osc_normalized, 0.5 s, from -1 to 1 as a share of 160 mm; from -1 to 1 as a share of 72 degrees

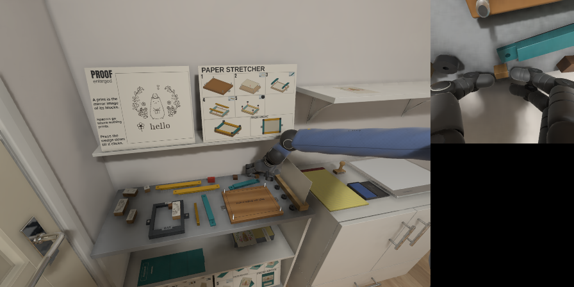R 847 -472 16, 56 1 -83, 25 95 17, 26, tips 0 -25 158, 15 23 160, -15 23 160. Base. Head -16 28. Camera 143 -32 641, 85 -23 -47, -27 -96 0

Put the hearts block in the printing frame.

[0.009, 0.000, -0.001, 0.000, 0.000, 0.000, 0.81, 0.000, 0.013, 0.001, 0.000, -0.015, 0.000, 0.000, -0.036, 0.000, 0.000, 0.000, 0.000, 0.000, 0.000]
